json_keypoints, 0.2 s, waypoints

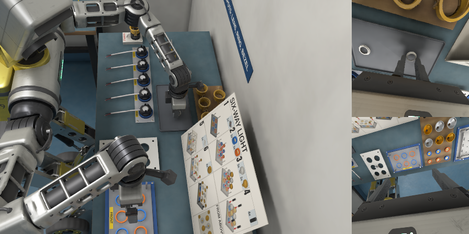R 301 -390 311, 0 0 -100, 0 -100 0, 110. L 476 41 29, 0 0 -100, -1 -100 0, 25. Base. Camera 318 -680 1081, 12 55 -83, 99 -11 7
{"right": {"points": [300.8, -389.8, 430.6, 300.7, -324.7, 310.6, 300.8, -454.7, 310.6]}, "left": {"points": [475.8, 40.5, 148.6, 475.7, 18.2, 28.6, 476.0, 63.1, 28.7]}, "base": [0.0, 0.0, 0.000]}

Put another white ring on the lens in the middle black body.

{"right": {"points": [301.1, -389.6, 430.2, 301.1, -324.6, 310.2, 301.1, -454.6, 310.2]}, "left": {"points": [410.3, 127.8, 193.4, 410.1, 107.0, 73.4, 410.9, 148.9, 73.4]}, "base": [-0.6, 0.0, 0.000]}
